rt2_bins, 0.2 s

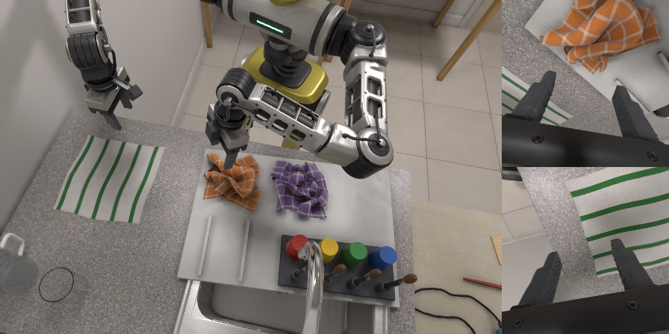R 467 -216 336, 0 -1 -100, 95 31 -1, 57. L 421 54 330, 18 -9 -98, 53 85 2, 66. Base. Camera 730 300 1011, -41 -22 -89, -52 85 3

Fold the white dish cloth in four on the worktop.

0 136 106 113 128 129 130 131 129 103 117 132 134 107 110 128 128 128
